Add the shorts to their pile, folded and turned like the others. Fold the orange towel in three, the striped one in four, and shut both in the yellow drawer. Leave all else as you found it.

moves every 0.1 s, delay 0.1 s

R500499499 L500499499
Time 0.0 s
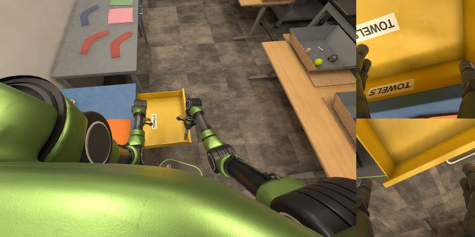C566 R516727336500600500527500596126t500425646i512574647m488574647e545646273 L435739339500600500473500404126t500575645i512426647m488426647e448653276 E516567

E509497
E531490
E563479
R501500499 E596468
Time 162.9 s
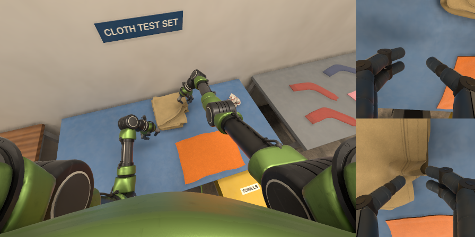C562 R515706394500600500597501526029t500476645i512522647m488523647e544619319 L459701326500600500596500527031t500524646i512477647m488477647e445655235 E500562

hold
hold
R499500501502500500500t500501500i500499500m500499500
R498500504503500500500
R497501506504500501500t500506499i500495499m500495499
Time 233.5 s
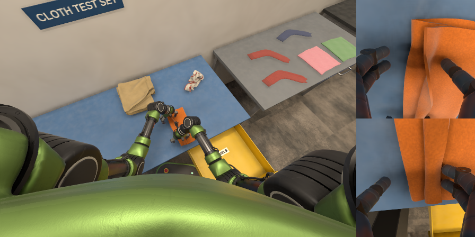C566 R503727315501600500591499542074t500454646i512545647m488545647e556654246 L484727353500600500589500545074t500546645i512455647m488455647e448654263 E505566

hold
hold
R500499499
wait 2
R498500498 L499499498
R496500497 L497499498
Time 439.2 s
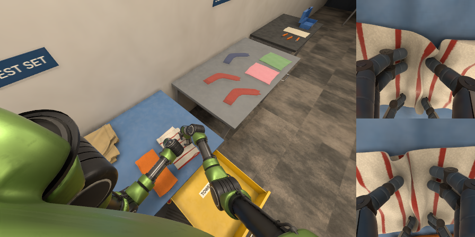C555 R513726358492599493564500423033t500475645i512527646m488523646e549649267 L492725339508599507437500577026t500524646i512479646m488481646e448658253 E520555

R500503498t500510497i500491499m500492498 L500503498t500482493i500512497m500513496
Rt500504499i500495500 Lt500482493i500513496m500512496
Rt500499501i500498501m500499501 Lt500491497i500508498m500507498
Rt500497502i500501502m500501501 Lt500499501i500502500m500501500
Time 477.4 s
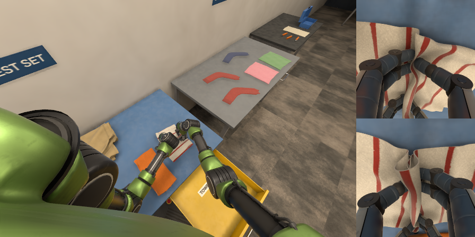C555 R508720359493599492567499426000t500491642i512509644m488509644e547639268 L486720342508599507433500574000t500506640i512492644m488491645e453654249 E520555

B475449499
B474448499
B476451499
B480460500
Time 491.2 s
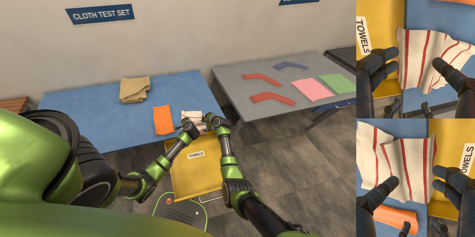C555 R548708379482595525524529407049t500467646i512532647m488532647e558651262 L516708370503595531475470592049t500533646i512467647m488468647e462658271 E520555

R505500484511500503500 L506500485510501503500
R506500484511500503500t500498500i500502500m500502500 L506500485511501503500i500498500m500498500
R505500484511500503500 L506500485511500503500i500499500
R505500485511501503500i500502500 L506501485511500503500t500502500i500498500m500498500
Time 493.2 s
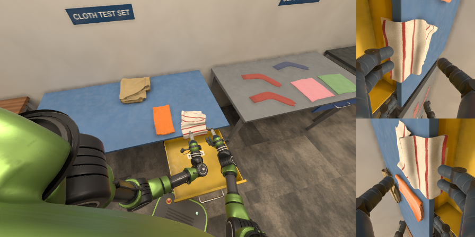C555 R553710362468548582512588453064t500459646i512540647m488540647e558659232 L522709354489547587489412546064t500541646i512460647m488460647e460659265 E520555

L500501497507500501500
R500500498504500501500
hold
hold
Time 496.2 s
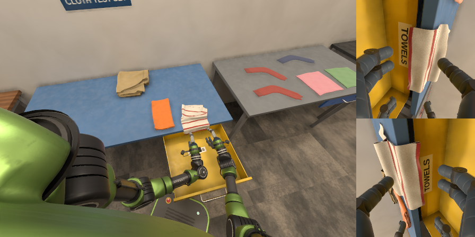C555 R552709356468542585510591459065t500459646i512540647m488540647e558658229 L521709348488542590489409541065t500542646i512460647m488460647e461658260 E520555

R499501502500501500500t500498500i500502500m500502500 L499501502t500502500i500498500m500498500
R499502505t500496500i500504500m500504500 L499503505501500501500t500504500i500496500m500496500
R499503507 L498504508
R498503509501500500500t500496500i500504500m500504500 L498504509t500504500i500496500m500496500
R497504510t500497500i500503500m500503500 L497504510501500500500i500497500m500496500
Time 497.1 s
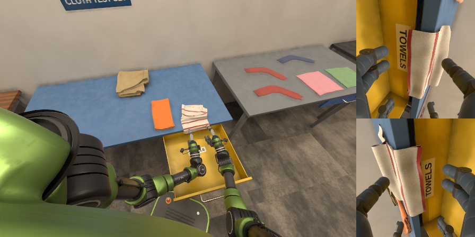C555 R551712362468540586510591461079t500451646i512547647m488547647e559657237 L520712354488540591490409539079t500549646i512453647m488453647e465658263 E520555

R496502513t500498500i500502500m500502500 L497502513t500502500i500498500m500498500
R496501514 L496501513501500500500
R496500513501500500500m500502500 L496500513501500500500i500498500m500498500
R496499514i500501500 L495500514i500499500m500499500
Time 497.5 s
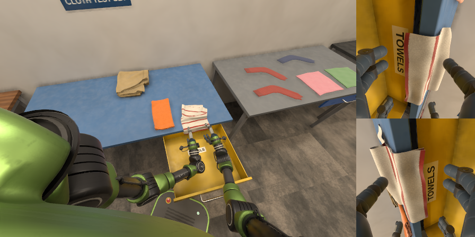C555 R550713366468539586510592462082t500450646i512549647m488549647e560655243 L519713358488540591490408539083t500551646i512451647m488451647e466657264 E520555

R496499514m500501500 L496499514501500501500
R496499515501500500500 L496499514
R496499514t500499500i500501500 L496499514501500500500t500501500i500499500m500499500
R496498514 L496499514501500500500
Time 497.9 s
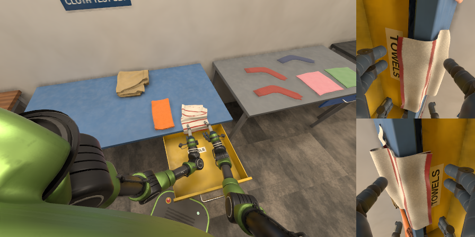C555 R549713371468538587510592463083t500449646i512549647m488550647e560653250 L517713363488539591491408538083t500551646i512450647m488450647e468657266 E520555

R496498514 L496499514
R496499513 L496499514501500500500
R497499513501500500500 L496499513
R497500512 L496499512
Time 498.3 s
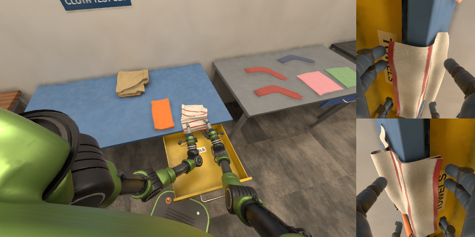C555 R548712376468538587510592463084t500449646i512550647m488550647e560651256 L516713368488538592491407537085t500551646i512450647m488450647e469656269 E520555

R497499511 L497499511
R497499508
L499499504
hold
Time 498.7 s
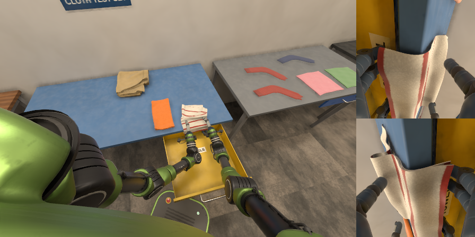C555 R547713379468537587509593464084t500449646i512550647m488550647e560648263 L515713371487538592491407537085t500551646i512450647m488450647e470656270 E520555

hold
R500498499
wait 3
R500498498500500501500t500502500i500499500m500498500 L500497499t500498500i500501500m500501500
R500496498t500507500i500495500m500494500 L500496498t500492500i500506500m500506500
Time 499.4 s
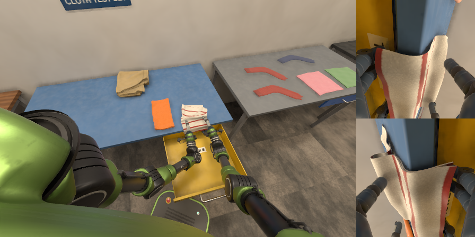C555 R547712380468537587509593464084t500449646i512550647m488550647e560648263 L515713372488538592491407537085t500551646i512450647m488450647e470656270 E520555

R500495498t500504500i500498500m500497500 L500495498t500496500i500503500m500503500
R500494498t500513500i500490500m500490500 L499495498501500500500t500486499i500512500m500511500
R500495498t500499500i500499500m500501500 L500495498t500501500i500501500m500501500
R500494498t500499500i500499500m500499500 L500495498t500500499
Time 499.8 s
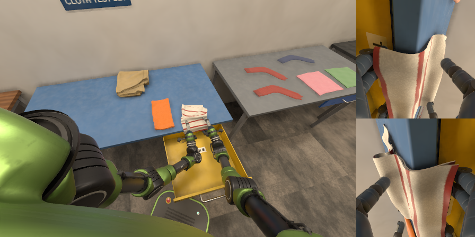C555 R547711379468537587509593463069t500457646i512544647m488543647e560649260 L515711371488537592491407536069t500542646i512457647m488456647e469656269 E520555

R500495497m500502500 L500495497t500505500i500497500m500498500
R500496496t500500499i500499500m500499500 L500496496t500501500i500500499m500501500
R500496494t500501500 L500497494i500501500m500501500
R501496493t500503500i500497500m500498500 L501497493t500498500i500503500m500503500
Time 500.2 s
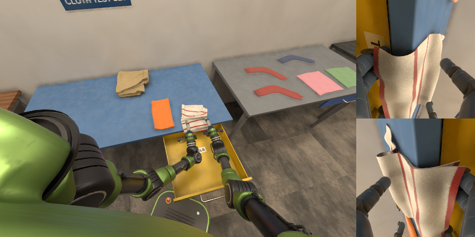C555 R547710379468537587509593463073t500455645i512544647m488544647e560651257 L515710371487537592491407536073t500545645i512456646m488456647e468657268 E520555

R502497491t500507500i500495500m500495500 L502497491t500493500i500504500m500504500
R502498490t500503500i500497500m500497500 L502497491t500497500i500503500m500503500
R502497490t500506499i500495499m500495499 L502497490t500493500i500505500m500505500
R502497490t500513498i500489499m500489499 L502497491t500487498i500512499m500511499
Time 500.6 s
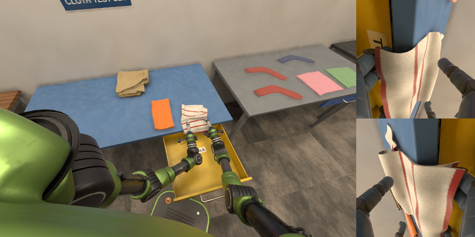C555 R548709376468537587509593464064t500459645i512541647m488541647e560652252 L516709368488537592491407536065t500541645i512459647m488459647e467657267 E520555

R502496491t500503500i500498500m500498500 L502497491t500497500i500502500m500502500
R502496492499500500500i500500501m500500501 L501497492499500500500t500492499i500507499m500507499
R501496493t500495501i500502500m500502500 L501496493t500505501i500498500m500498500
R501495494499500500500t500499501i500499500m500499500 L501496493499500499500t500502500i500500501m500501500
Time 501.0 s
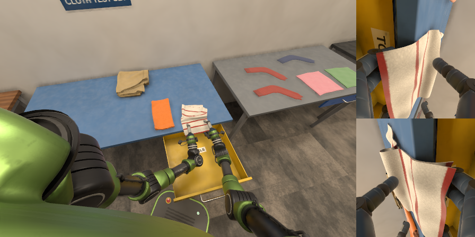C555 R548708374468538587509593463056t500464645i512537647m488537647e560654248 L517708366488537592491407536050t500533645i512466646m488466646e466657265 E520555

R501496493499500499500m500498500 L501495494499500499500i500499501
R501495494t500502500i500497500m500497500 L501495494t500499500
R501495494t500507498i500495499m500495499 L501495494499500500500t500494500i500504500m500504500
R501495494499500500500t500503500i500497500m500497500 L501495494499500500500t500497500m500503500
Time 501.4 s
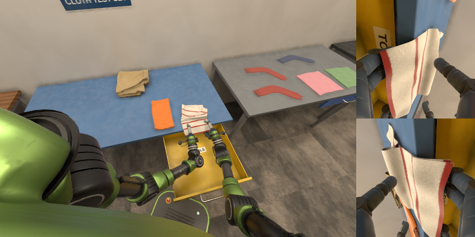C555 R549707372468539586509592462054t500464646i512535647m488535647e559655244 L517707364488538591490408537053t500535645i512465647m488465646e464658264 E520555

R501495495t500506499i500495499m500495499 L501495495t500492499i500507499m500507499
R500494496499500500500t500512498i500490499m500490499 L500495496499500500500t500499500i500503500m500502500
R500495496499500500500t500502500i500498500m500498500 L500495496499500500500t500495499i500504499m500504499
R500495496499500500500t500507499i500494500m500494500 L500496496t500501501i500500501m500499501
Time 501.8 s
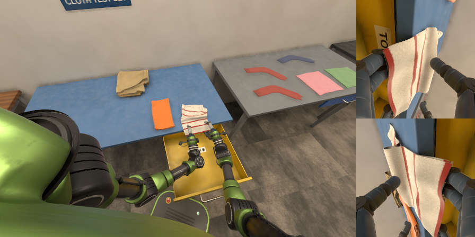C555 R549706371468540586509592461037t500474644i512528646m488528646e559656241 L517706362488540591490408539042t500529645i512470647m488470646e463658263 E520555

R500495496498500499500t500495502i500502501m500502501 L500496496498500499500t500497500i500502500m500502500
R500496497t500496501 L500496497t500502501i500500501m500500501
R500497498 Li500501500
hold
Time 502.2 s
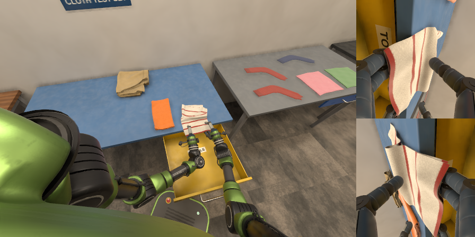C555 R549705370468542585510591459040t500471645i512528647m488528646e559656239 L518705361488541590490409540041t500529645i512471647m488471647e462658262 E520555

Lt500501500
R500499499
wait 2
R499500499t500502500i500498500m500499500 L500500499t500497499i500503499m500503499
Rt500508498i500494499m500494499 L500501499t500492498i500507498m500507498
R499501499t500503500i500498500m500498500 Lt500497499i500503499m500503499
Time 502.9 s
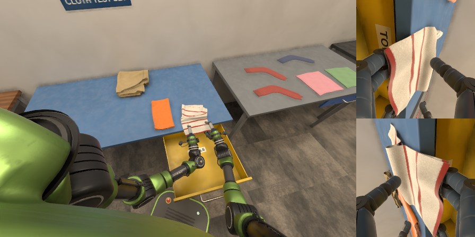C555 R549705369468542585510591459040t500471645i512528647m488528646e559656239 L518705361488542590490409541040t500529645i512473646m488472647e462658262 E520555

R500502498500499500500t500511497i500491498m500491498 L500502499t500490497i500508498m500508498
R500502498t500501501i500498500m500498500 L500502498499501500500t500500501i500501501m500501501
R500502498t500505499i500495499m500496499 L500502498t500496500i500503500m500503500
R500502498t500512496i500489497m500490497 L500502498t500488497i500509498m500509498
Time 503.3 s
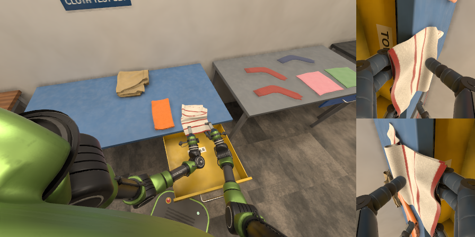C555 R549705369467542585510591459027t500478644i512522646m488522645e559656239 L518705361488542590490409541028t500522644i512478646m488477646e462658262 E520555

R500503498t500502501i500497501m500497501 L500502498500500500500t500498502i500503501m500503501
R500503498t500500502i500498502 L500503498t500499502i500502501m500502501
R500502498t500498503i500500502m500500502 L500503498t500501503i500501502m500501502
R500502498t500501502i500498501m500497501 L500503498t500498501i500503501m500504501
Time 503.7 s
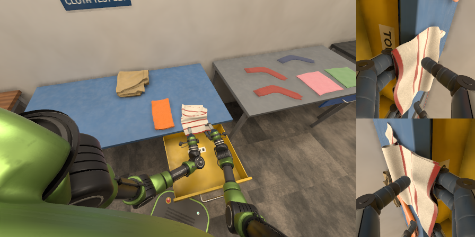C555 R550707369467542585510591459019t500482645i512518647m488519646e559656240 L518706361489542590490409541021t500519645i512482646m488481646e462658262 E520555

R500502497t500504499i500496499m500497499 L500502498t500496499i500502500m500503500
R500503497t500514494i500488496m500489496 L500502497t500486494i500510496m500510496
R500503497t500505500i500495500m500496500 L500502497t500495500i500505500m500506500
R500503498i500497501 L500503497m500504500
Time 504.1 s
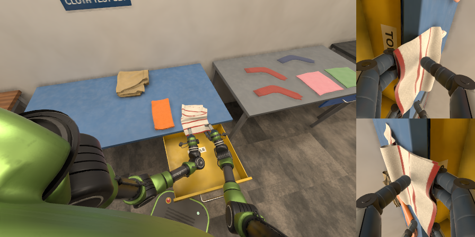C555 R550707368467542585510591459005t500490643i512511645m488512644e559656240 L518707360488542590490409541006t500510643i512488645m488487645e463658262 E520555

R500502498t500498503i500499502m500500502 L500503498t500501503i500501502m500501502
R500502498t500502501i500496501m500497501 Lt500498501i500504500m500504500
Rt500504500i500495500 L499502498t500496500i500505500m500504500
Rt500505500i500495500m500496500 Lt500495500i500505500m500505500
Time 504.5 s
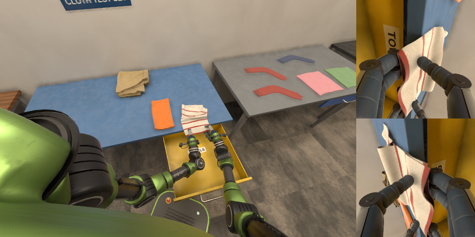C555 R550709368467542585510591459002t500490645i512508647m488511647e559656240 L518708360488542590490409541002t500509645i512491647m488491646e463658262 E520555

Rt500505500i500494500m500495500 Lt500495500i500505500m500504500
Rt500505500i500494500m500495500 Lt500495500i500505500m500505500
Rt500506500m500494500 Lt500494500i500506500m500506500
Rt500502499i500494498m500493499 Lt500498499i500507499m500507499
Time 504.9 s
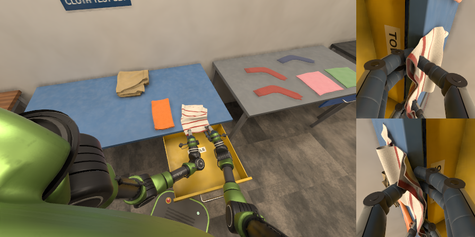C555 R550709368467542585510591459000t500492647i512506649m488508648e559656240 L518709360489542590490409541000t500507647i512493648m488493648e463658262 E520555

Ri500495498m500492499 Lt500489495i500509496m500508496
Rt500517492i500485493m500488494 Lt500476487i500519490m500518491
Rt500528484i500477488m500481489 Lt500466478i500526484m500525485
Rt500535477i500472483m500475484 Lt500466477i500528484m500527485
Li500527484
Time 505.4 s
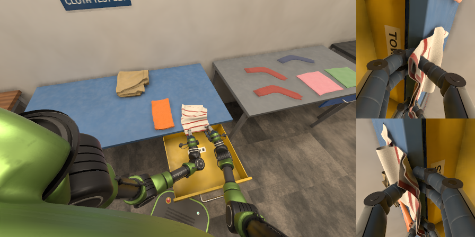C555 R550709368467542585510591459000t500493646i512504648m488505647e559656240 L518709360489542590490409541000t500506646i512495648m488495647e463658262 E520555

R500500499 Lm500526485
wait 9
R500497498499500500500 L500498498499500500500
R501496496497500499500 L501496496497500499500
R501494494496500499500 L501494494496500499500
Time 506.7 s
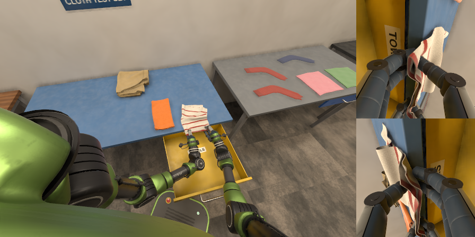C555 R550708367467543584511590458000t500493646i512504648m488505647e559656239 L518709359489543589490410542000t500506646i512495648m488495647e463658262 E520555

R501494493495500499500 L501493493495500498500
R501493493495500499500 L501492493495500499500
R502493493495501499500 L501492492495500499500
R502492492494501498500 L502492492494500499500
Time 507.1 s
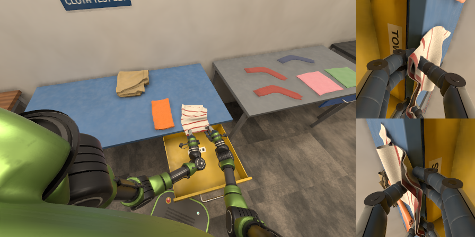C555 R550707365468548582512587453000t500493646i512504648m488505647e559657234 L519707357489548587489413547000t500506646i512495648m488495647e460658260 E520555

R502491492494500498500 L502492492494500498500
R502491491493500498500 L502491491494500498500
R502490491494500498500 L501491491494500498500
R502490490493500498500 L501490490493500498500
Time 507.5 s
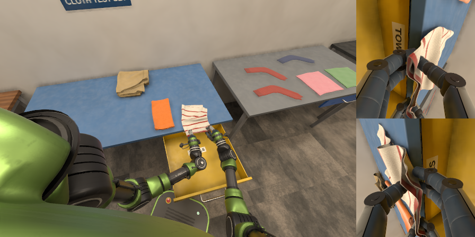C555 R551704362469555578514583447000t500493646i512504648m488505647e558658230 L520704355490554583487416553000t500506646i512495648m488495647e457659259 E520555

R502490490493500498500 L502490490493500498500
R503489490492500498500 L502490490492500498500
R503490489492501498500 L502490490492499498500
R503489490492501498500 L502489489492499498500
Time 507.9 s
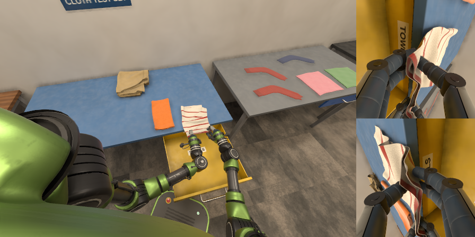C555 R552701359471562573515578440000t500493646i512504648m488505647e557659226 L520701352491562578485422560000t500506646i512495647m488495647e455659257 E520555

R503489489492500498500 L502488489492499498500
R503488489492500498500 L502488488492500498500
R504487488492500498500 L502488488491500498500
R503487488492500498500 L502488488491500498500
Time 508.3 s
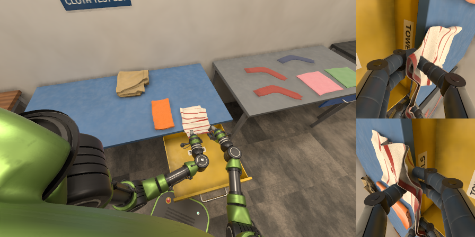C555 R553698356472569567517572433000t500493646i512504648m488505647e557659222 L521698348492569572483428567000t500506646i512495647m488495647e453659256 E520555

R504487488491500498500 L502488488491500498500
R504488488491500498500 L502488487492500498500
R504487488491501498500 L502487487492500498500
R504487487492501498500 L502487487492500498500
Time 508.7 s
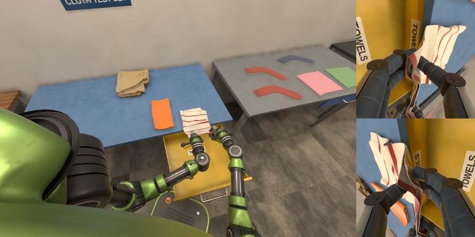C555 R554694352474576560519565426000t500493646i512504648m488505647e557659221 L522694344494576565481435574000t500506646i512495647m488495647e452659256 E520555

R504486487493501498500 L503486487492500498500
R505486487493500498500 L503486486493500498500
R505487487493500498500 L503486486493500498500
R505487487493500498500 L503486486493500498500
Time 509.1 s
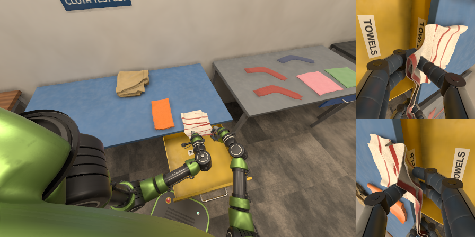C555 R556690348475581554519558421000t500493646i512504648m488505647e556659219 L524690340496581559480442579000t500506646i512495647m488495647e452659256 E520555

R505487486493500498500 L503486487493500498500
R505486487493500498500 L503486487493500499500
R505485487493500498500 L503486487493499499500
R505485487493500498500 L504486486493499499500
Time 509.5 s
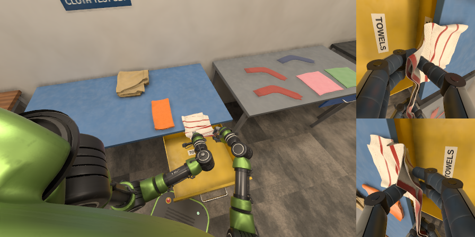C555 R557686343477585547520552417000t500493646i512504648m488505647e556659218 L525686335498585552479449583000t500506646i512495647m488495647e452659256 E520555

R506486487493500498500 L504486486493500498500
R506486487493500498500 L504486486493500498500
R506487487493499498500 L504487487493500498500
R505487488493499498500 L504487487493500499500
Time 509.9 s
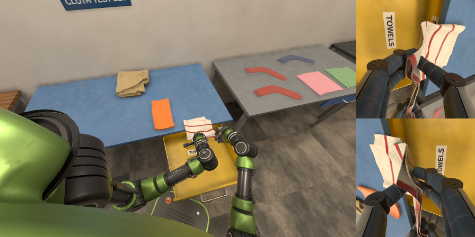C555 R559682339479589540521545413000t500493646i512504648m488505647e556659219 L527682331500589545478456587000t500506646i512495647m488495647e454659257 E520555

R505488488493499498500 L504487487494500499500
R505488488494500498500 L504488488494499499500
R506489488494500498500 L503489488494499498500
R505489488494500498500 L503489488494499498500
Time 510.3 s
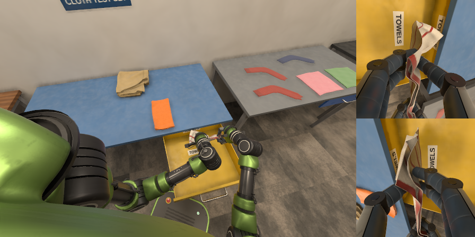C555 R561678335480592534522538410000t500493646i512504648m488505647e557659220 L529678327501592539478462590000t500506646i512495647m488495647e456659258 E520555

R506490488493500498500 L503490488493500498500
R506490489493500498500 L504490489493500499500
R506491490493500498500 L504491489493500499500
R506491491493499498500 L505491490493499499500
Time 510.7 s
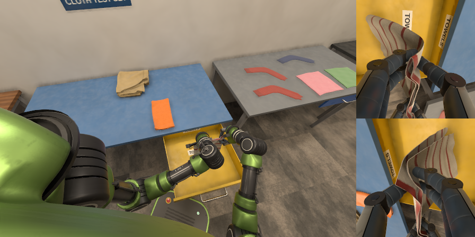C555 R563675331482595527522531407000t500493646i512504648m488505647e557659222 L531675324503595532477470592000t500506646i512495647m488495647e459659259 E520555

R506492491493499498500 L505492490494499499500
R506492491494499498500 L504492491494499498500
R506493491494499498500 L504493491494500498500
R506493492495499498500 L504493491494500499500
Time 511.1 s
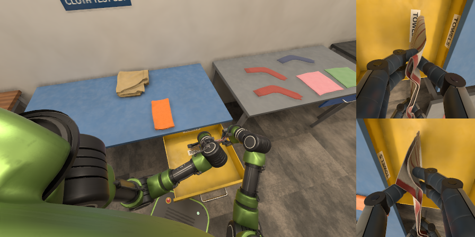C555 R565673328484597520523523406000t500493646i512504648m488505647e558659224 L533673320505597525476476594000t500506646i512495647m488495647e461658260 E520555

R506494493495500498500 L504494492494500499500
R506494493495500498500 L504494492495499499500
R506495493495500499500 L504495493495499499500
R505495494495499499500 L503495493496499499500
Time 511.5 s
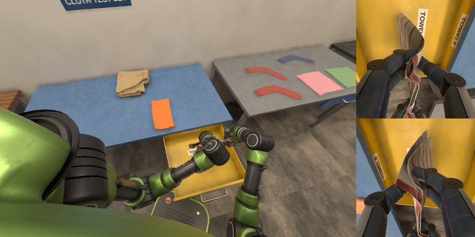C555 R566671326485598515523518404000t500493646i512504648m488505647e558658226 L535671318506598519476483595000t500506646i512495647m488495647e464658261 E520555

R505495495496499499500 L502496494496500499500
R503496496 L501497496
hold
hold
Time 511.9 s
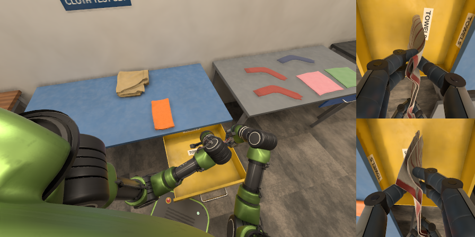C555 R568670324486598511523514404000t500493646i512504648m488505647e559658228 L536670316507598516476486596000t500506646i512495647m488495647e465658261 E520555

hold
hold
hold
hold
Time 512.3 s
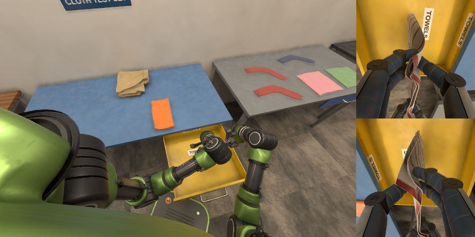C555 R568670324486598511523514404000t500493646i512504648m488505647e559658228 L536670316507598516476486596000t500506646i512495647m488495647e465658261 E520555

hold
hold
hold
hold
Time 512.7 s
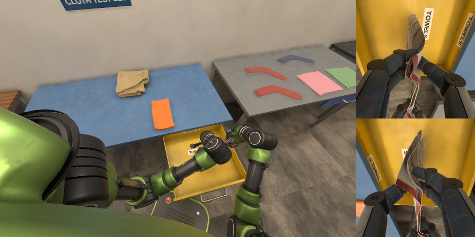C555 R568670324486598511523514404000t500493646i512504648m488505647e559658228 L536670316507598516476486596000t500506646i512495647m488495647e465658261 E520555

hold
hold
hold
hold
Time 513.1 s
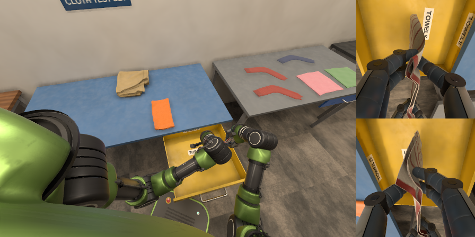C555 R568670324486598511523514404000t500493646i512504648m488505647e559658228 L536670316507598516476486596000t500506646i512495647m488495647e465658261 E520555

hold
hold
hold
hold
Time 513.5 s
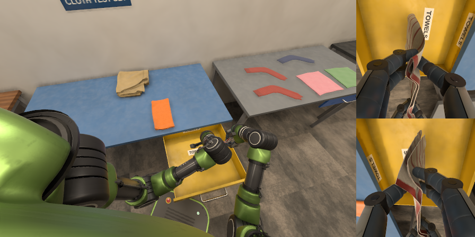C555 R568670324486598511523514404000t500493646i512504648m488505647e559658228 L536670316507598516476486596000t500506646i512495647m488495647e465658261 E520555

hold
hold
hold
hold
